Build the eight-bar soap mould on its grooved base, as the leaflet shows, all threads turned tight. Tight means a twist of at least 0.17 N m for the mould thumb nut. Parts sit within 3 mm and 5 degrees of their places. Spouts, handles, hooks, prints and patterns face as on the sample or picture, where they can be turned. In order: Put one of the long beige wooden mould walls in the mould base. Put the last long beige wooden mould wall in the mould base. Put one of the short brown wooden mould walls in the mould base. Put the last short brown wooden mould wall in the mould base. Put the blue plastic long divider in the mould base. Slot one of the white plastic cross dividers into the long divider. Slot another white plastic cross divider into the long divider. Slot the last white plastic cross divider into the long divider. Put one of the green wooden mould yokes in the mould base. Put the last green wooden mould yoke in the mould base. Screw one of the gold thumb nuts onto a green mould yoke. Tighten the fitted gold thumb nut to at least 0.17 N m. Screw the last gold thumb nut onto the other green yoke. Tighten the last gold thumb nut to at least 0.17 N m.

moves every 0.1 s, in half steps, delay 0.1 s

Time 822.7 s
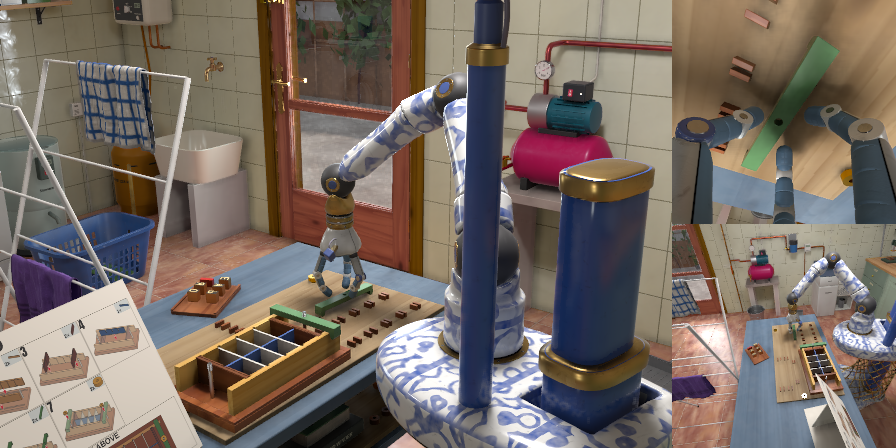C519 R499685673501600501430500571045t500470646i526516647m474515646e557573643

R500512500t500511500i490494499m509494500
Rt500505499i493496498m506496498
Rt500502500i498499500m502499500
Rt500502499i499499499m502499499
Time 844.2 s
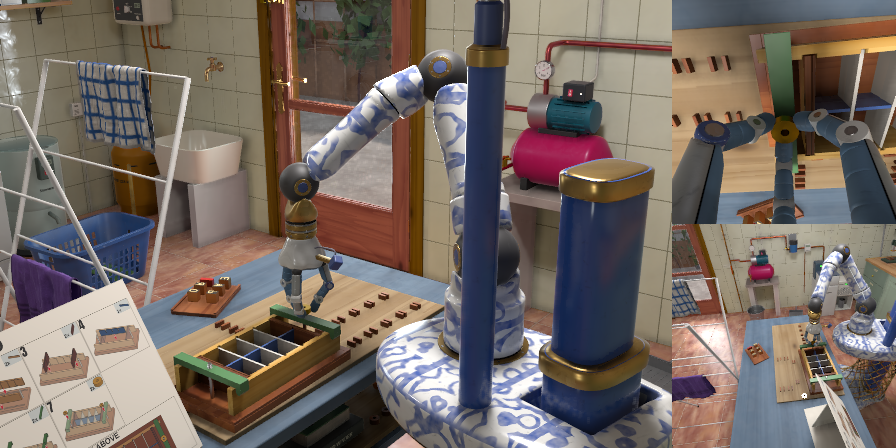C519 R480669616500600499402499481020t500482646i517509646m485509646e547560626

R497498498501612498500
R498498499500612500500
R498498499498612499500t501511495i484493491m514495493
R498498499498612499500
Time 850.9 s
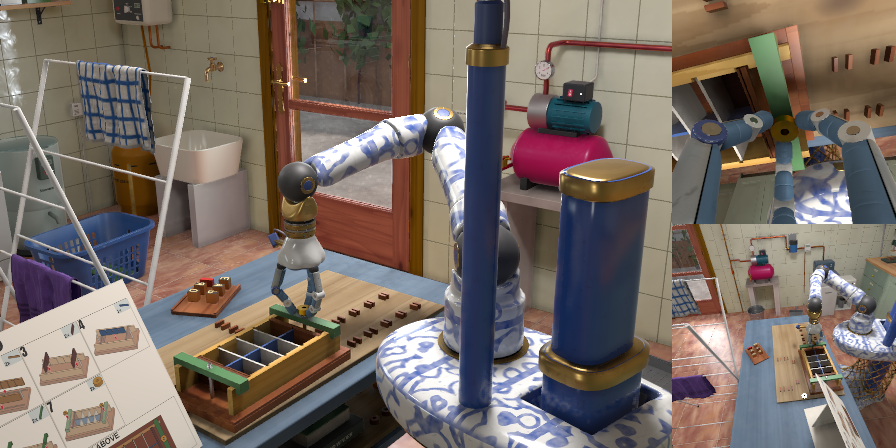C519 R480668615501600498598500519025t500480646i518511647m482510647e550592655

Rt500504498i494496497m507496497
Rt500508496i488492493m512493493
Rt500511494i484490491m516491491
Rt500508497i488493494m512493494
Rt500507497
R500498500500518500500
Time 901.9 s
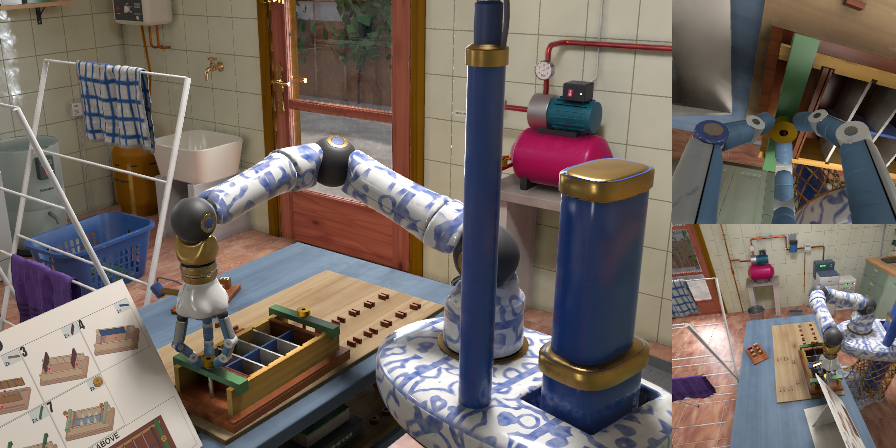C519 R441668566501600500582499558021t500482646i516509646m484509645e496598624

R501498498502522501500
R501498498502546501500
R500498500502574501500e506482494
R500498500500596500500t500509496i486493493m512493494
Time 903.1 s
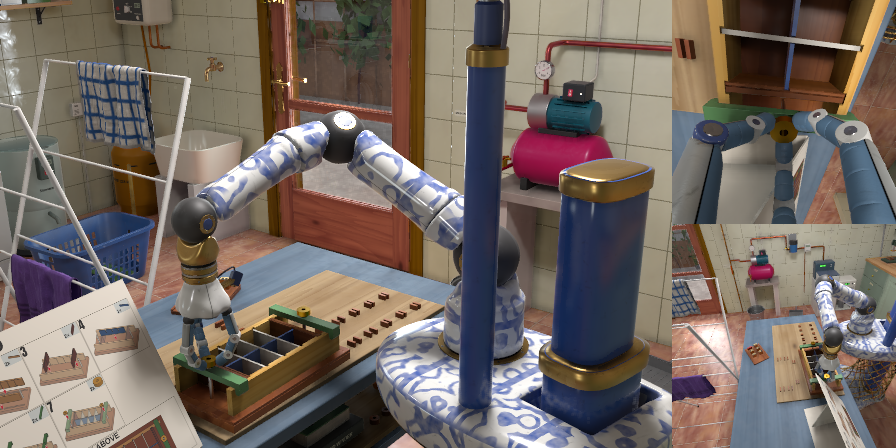C519 R441668566501600500539500408020t500482645i516508646m484509645e500585618

R498498499500610500500
R499498502500610500500
R499496502503610499500i482493490m515490491
R500496500503610499500
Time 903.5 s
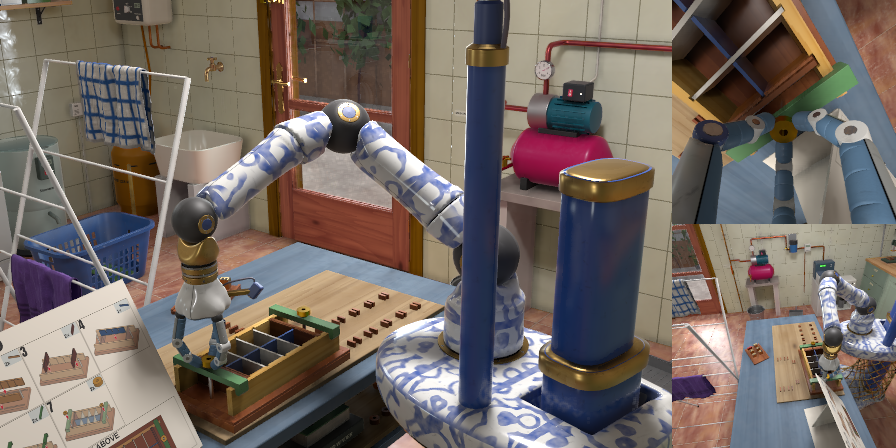C519 R441668566501600500462500408020t500482645i516508646m485509645e501579613

R500498500502610501500e507478474
R499498502502610501500
R499498502500608500500
R500498500500608500500
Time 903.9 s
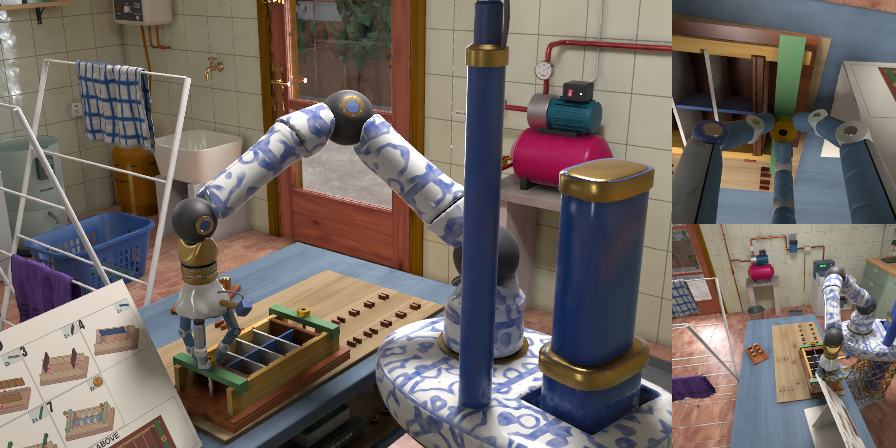C519 R441668566501600500407501463020t500481645i516509645m484508645e503574607

R502498501502610501500
R502498501503610499500
R502498501503610499500e506486473
R502498501500610500500
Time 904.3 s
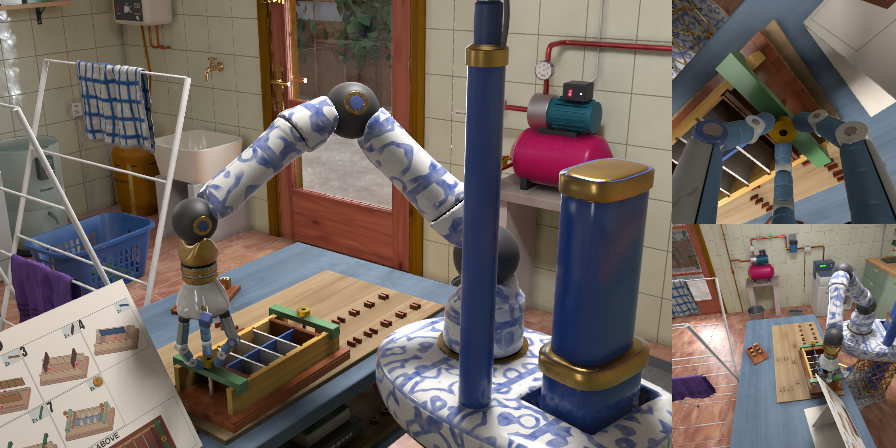C519 R441668566501600500408501540020t500482645i515509645m484508645e505569599

R502498501502610501500
R502498501503606499500
R502498501502586501500
R502498501500564500500
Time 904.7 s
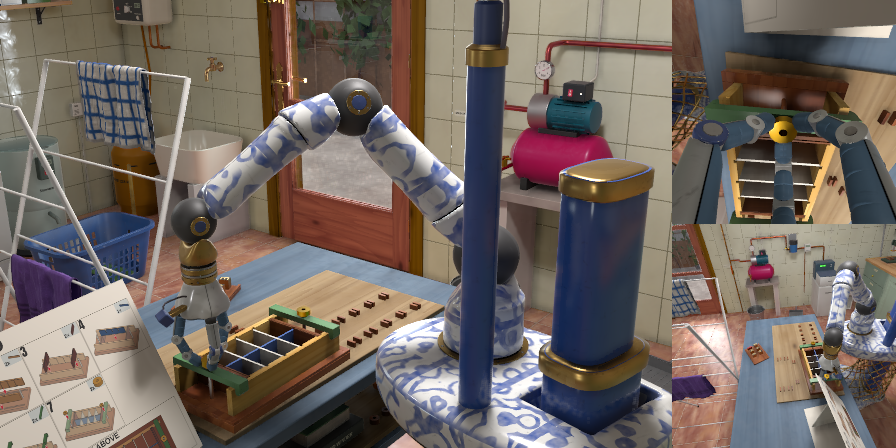C519 R441668566501600500462500592020t500482645i515509645m484508645e506567594

R503496499500534500500
R502498501500512500500
Rt500510496i486494493m513492493
Rt500512495i484493492m515491492
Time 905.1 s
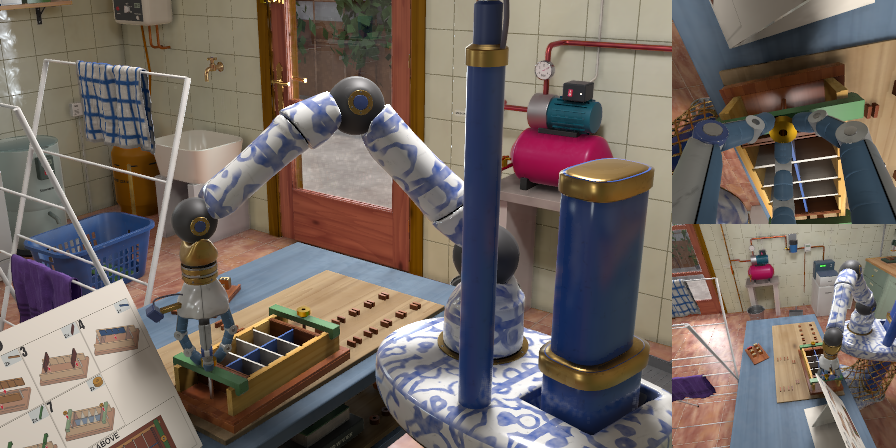C519 R441668566501600500483500599020t500482645i515509645m484508645e507566591

Rt500509496i487494494m512493494
R503498499t500503498i495498498m504497498
Rt500499500i501500500m499500500
Rt500499500i501501500m499501500
Rt500498500i501501500m498501500
hold
Ri500500499
Rt500501500i499500499
Rt500501500
Ri499500499
R500498500500496500500
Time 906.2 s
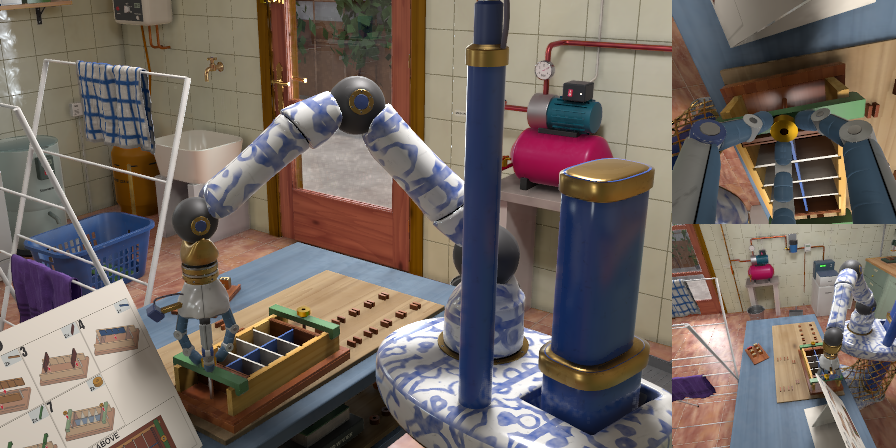C519 R441668566501600500482500598026t500479646i518510646m481510646e507566591

R500498500500478500500
R500500500500454500500
R501500503498426499500i499499500e494510527
R501500503498404499500
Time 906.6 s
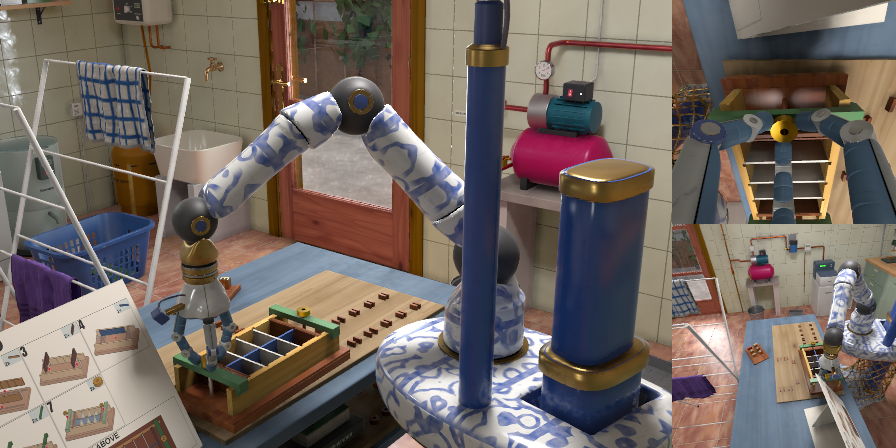C519 R441668566501600500461500592026t500479646i518511645m481510646e506566592

R499500502497394501500
R499500497497390501500
R501498498498390499500e492518535
R499498502500390500500
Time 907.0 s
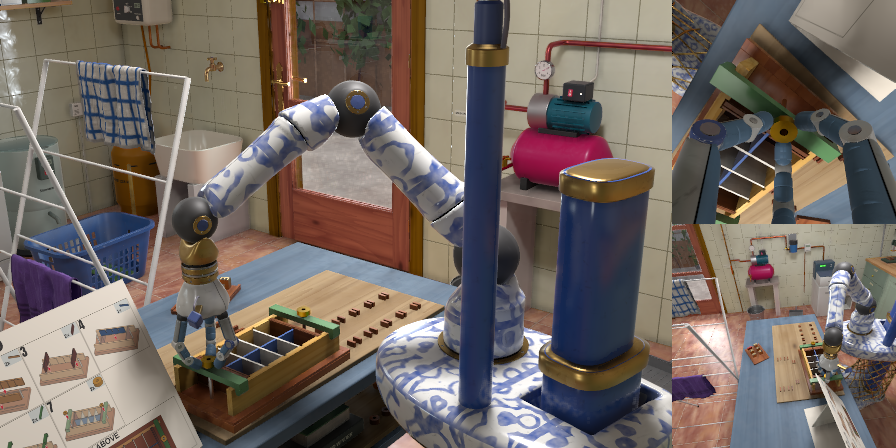C519 R441668566501600500408501539025t500479646i518510645m481510646e505569598

R499500502497390501500
R500500500497390501500
R500500500498392499500i501500500e491524532
R500500500500392500500
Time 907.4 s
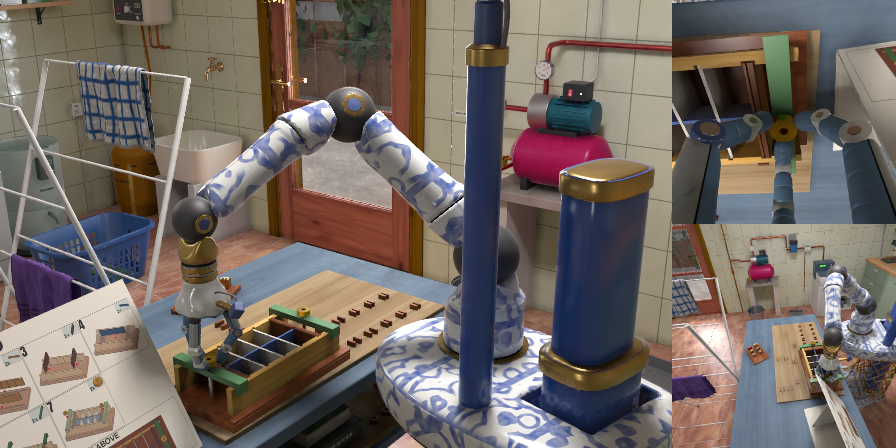C519 R441668566501600500408501461026t500479646i518510645m481510646e504573605

R500500500499392502500t500500499
R501500498497390501500e491528532
R500498500498390499500i499500500
R499500502500390500500
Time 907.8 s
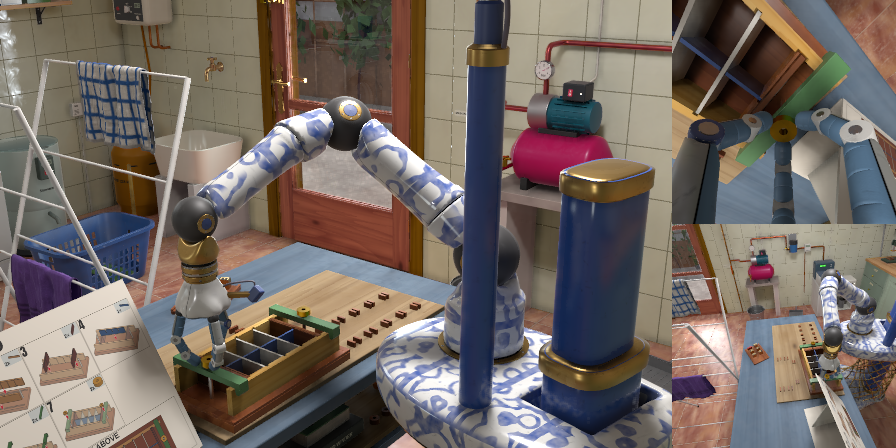C519 R441668566501600499462500407027t500479645i518510645m481510646e502578611

R500500500499390502500t500500501i501500500e491530525
R503500499497390501500i501500500
R502500501498392499500
R501500498500392500500t500499500m500501500e489532519
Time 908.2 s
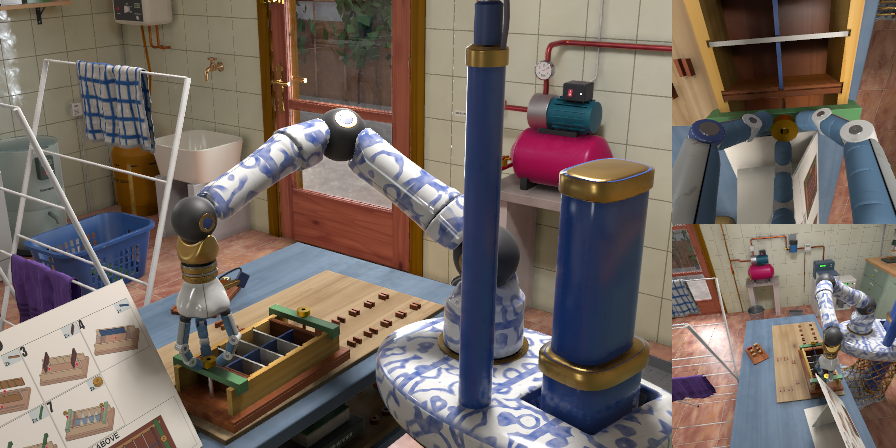C519 R441668566501600499540499408027t500479646i519511646m481510646e500584617

R500500500499390502500i501501500m499501500
R499500502497390501500t500498501i501501501
R502500501498390499500m498501501
R501502498500392500500i501501501m499501501e491532516
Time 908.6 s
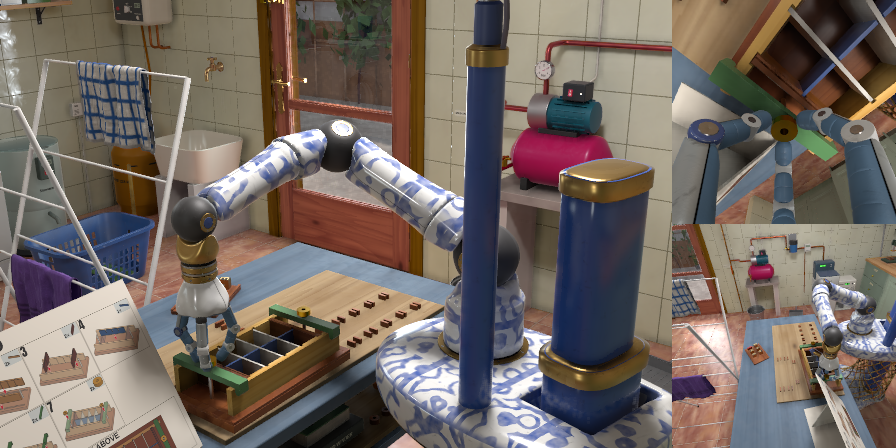C519 R441668566501600500593499464029t500477646i520512646m481511646e498590621

R500500500499392502500t500499500
R499500502497394501500t500503500i498499500m502499500
R502500501500412500500t500505500i496497500m504498500
R500500500500436500500t500505500m504498500e496518507
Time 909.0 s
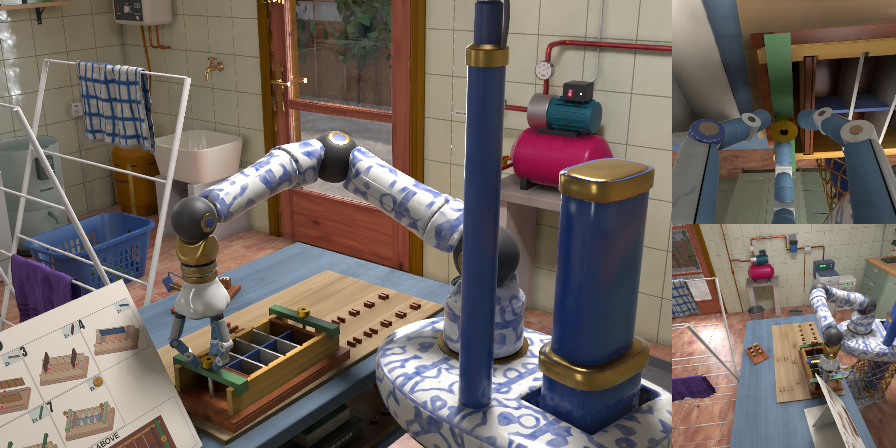C519 R441668566501600500592499539029t500478647i520512647m480511647e497596624

R501500498500466500500t500502500i498499500m502499500
R500500500500488500500t500505498i494497497m507496497
Rt500509495i489493493m513493493
Rt500510495i488493493
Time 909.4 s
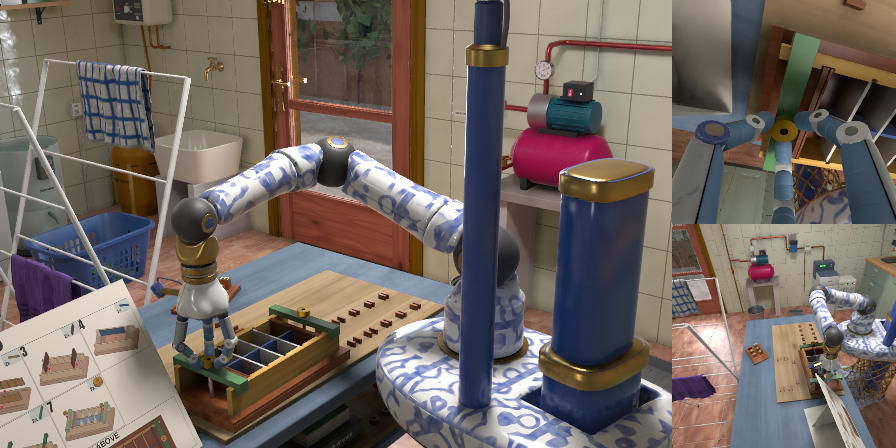C519 R441668566501600501581499558023t500481647i516510646m483509646e496598624

Ri489493494
hold
R502498501500504500500m512495494
R502498501500522500500
R500498500500546500500
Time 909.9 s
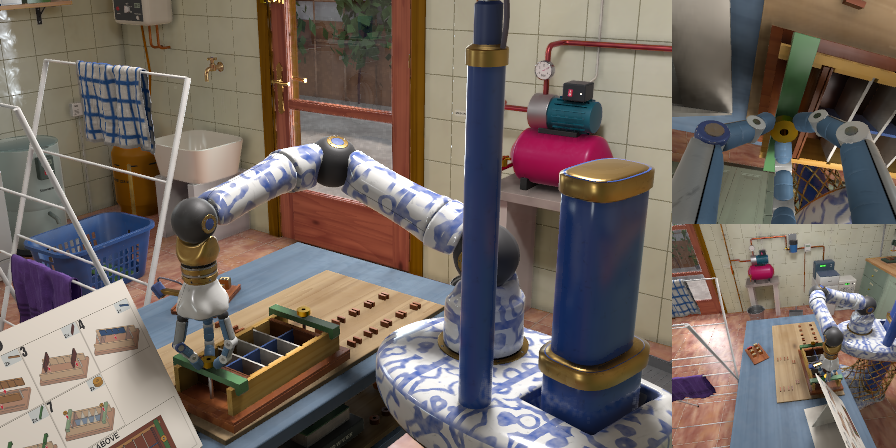C519 R441668566501600500583499556021t500482646i516509645m483509646e496598625

R500498500500574500500m513494494e504482493
R500498500502596501500t500511495i486492493m514493492
R500498500503608499500t500512494i484491491m516491491e507474488
R500496500501610498500t500513494
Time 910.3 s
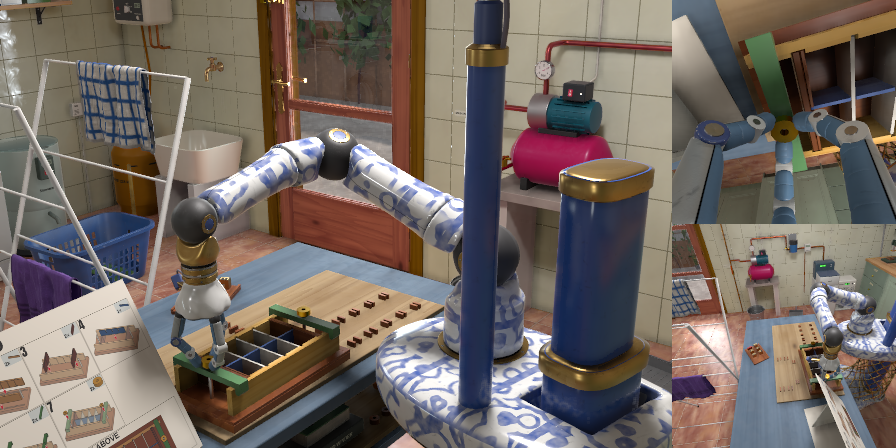C519 R441668566501600500600499502021t500482646i516509646m484509645e497595623

R501496503500610500500i483491491m516491491
R502496501502610501500e509470484
R500496500503610499500
R500496500501610498500
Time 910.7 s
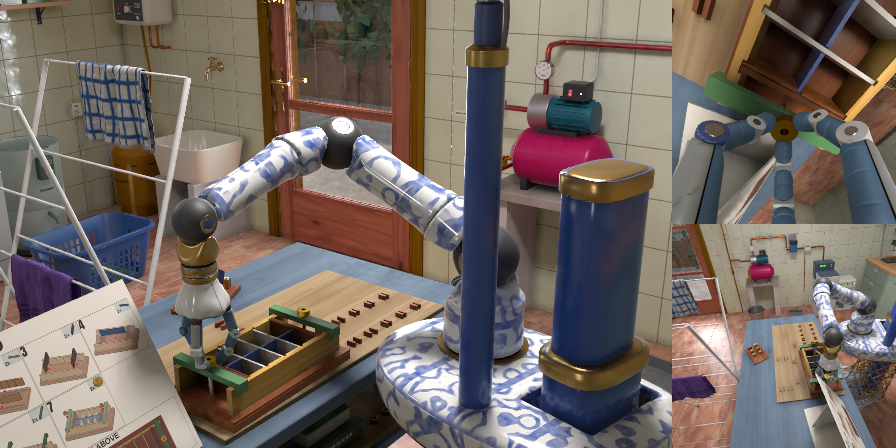C519 R441668566501600500571499430020t500482646i516509646m484509645e499589620

R500496500502610501500e508470482
R500496500502610501500
R500496500501610498500
R500496500501610498500
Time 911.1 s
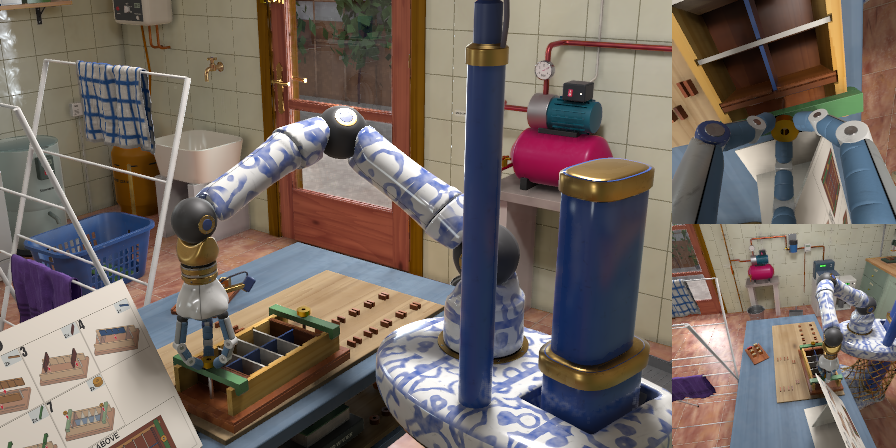C519 R441668566501600500500500400020t500482646i516509646m485509645e500583616

R500496500502608501500e509474475
R501498498502608501500
R501498498500610500500
R501496498501610498500
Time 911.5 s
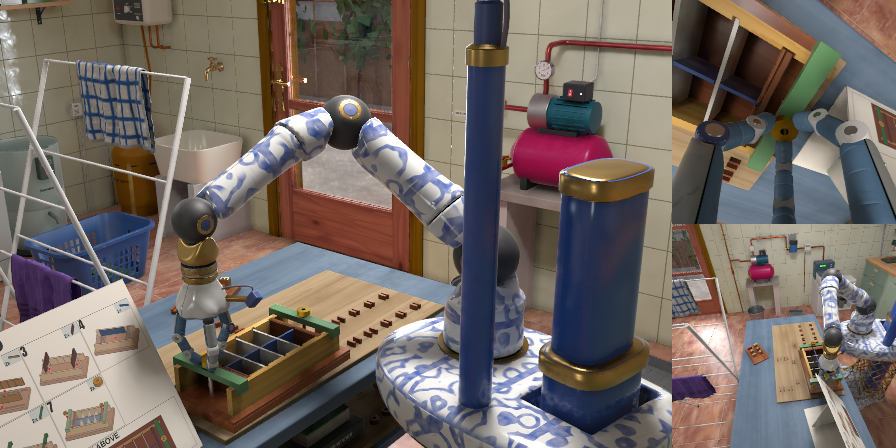C519 R441669566501600500429500430020t500482646i516508646m485508645e502577610

R500498500503608499500
R500498500503610499500e508480473
R501498498502610501500
R501498498502610501500
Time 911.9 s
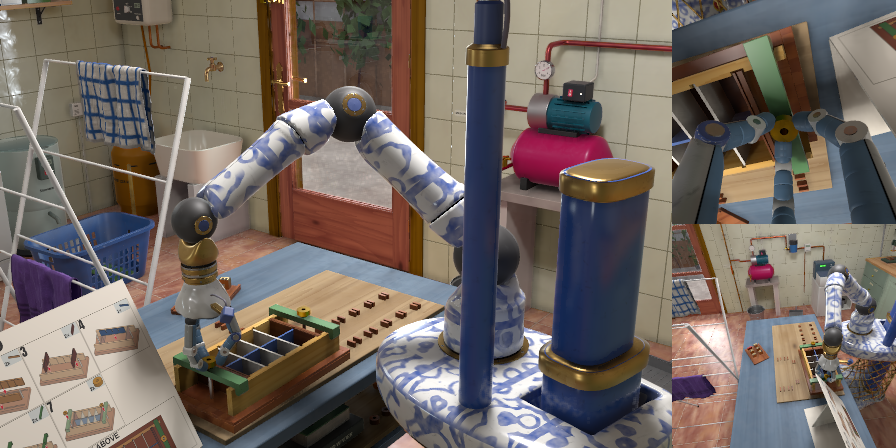C519 R441669566501600500400501502020t500482646i516509646m484508645e504572604

R501498498502610501500
R500498500500608500500
R500498500500608500500e506488473
R500498500503606499500
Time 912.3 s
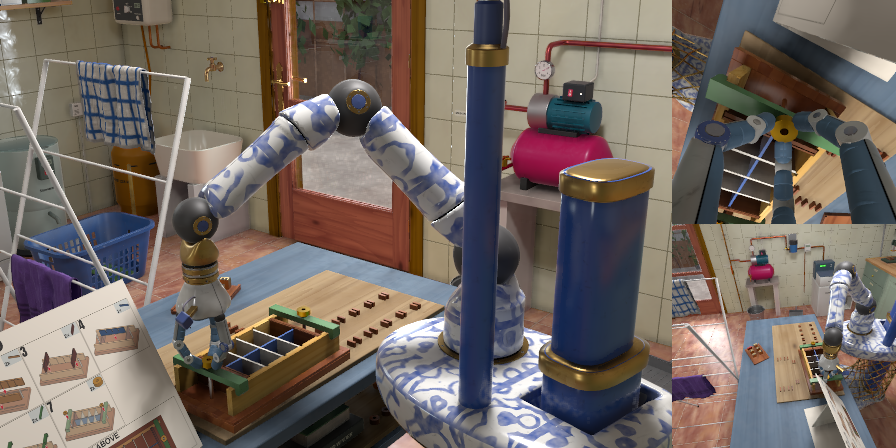C519 R441669566501600499431501572020t500482646i516509646m484508645e506568597

R500498500503588499500
R500498500502564501500
R500498500500534500500
R500498500500512500500t500510495i486493492m514495493
